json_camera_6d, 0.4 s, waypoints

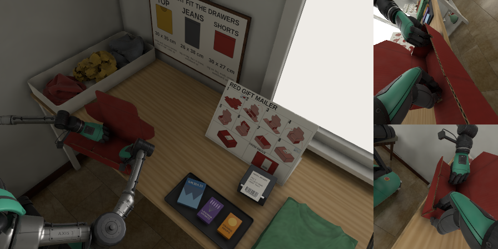R -244 181 1216, 3 68 74, -80 -42 43, 5, tips 16 37 122, 20 55 123, 4 59 123, -12 63 121, -27 64 109. L -398 74 1327, 14 28 95, -95 -24 21, 0, tips 15 -38 123, 20 -50 125, 5 -49 124, -12 -47 120, -27 -57 108. Base. Camera 1854, 1 -65 -76
{"right": {"position": [-0.244, 0.181, 1.216], "rotation": [-0.602, 0.602, -0.525, -0.798, -0.425, 0.427], "gripper": 0.005, "thumb": [0.016, 0.037, 0.122], "index": [0.020, 0.055, 0.123], "middle": [0.004, 0.059, 0.123], "ring": [-0.012, 0.063, 0.121], "little": [-0.027, 0.064, 0.109]}, "left": {"position": [-0.398, 0.074, 1.327], "rotation": [-0.290, 0.928, -0.235, -0.947, -0.242, 0.210], "gripper": 0.000, "thumb": [0.015, -0.038, 0.123], "index": [0.020, -0.050, 0.125], "middle": [0.005, -0.049, 0.124], "ring": [-0.012, -0.047, 0.120], "little": [-0.027, -0.057, 0.108]}, "base": [0.000, 0.000, 0.000]}

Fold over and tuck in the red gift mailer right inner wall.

{"right": {"position": [-0.247, 0.179, 1.218], "rotation": [-0.601, 0.602, -0.526, -0.798, -0.423, 0.429], "gripper": 0.014, "thumb": [0.016, 0.032, 0.123], "index": [0.022, 0.057, 0.123], "middle": [0.004, 0.062, 0.124], "ring": [-0.012, 0.067, 0.121], "little": [-0.027, 0.066, 0.109]}, "left": {"position": [-0.399, 0.082, 1.331], "rotation": [-0.298, 0.923, -0.245, -0.945, -0.249, 0.210], "gripper": 0.000, "thumb": [0.016, -0.074, 0.102], "index": [0.018, -0.026, 0.111], "middle": [0.005, -0.042, 0.119], "ring": [-0.012, -0.046, 0.119], "little": [-0.027, -0.057, 0.108]}, "base": [0.000, 0.000, 0.000]}
